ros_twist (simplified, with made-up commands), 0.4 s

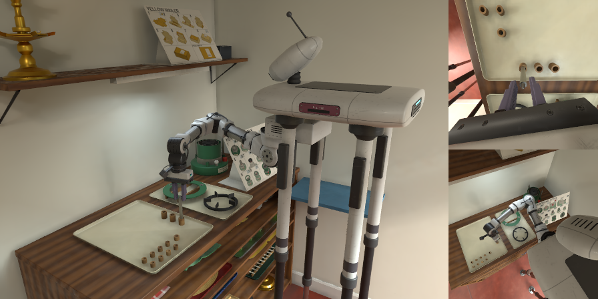R 509 320 992, 0 0 -100, 96 27 0, 26. Base. Camera -401 1225 1613, 57 -76 -31, -80 -59 -2

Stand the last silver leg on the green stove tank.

twist: {linear: {x: 0.000, y: -0.002, z: -0.004}, angular: {x: 0.01, y: 0.01, z: 0.00}}
gripper: {position: 0.026}
cmd_vel: {linear: {x: 0.000, y: 0.000}, angular: {z: 0.000}}
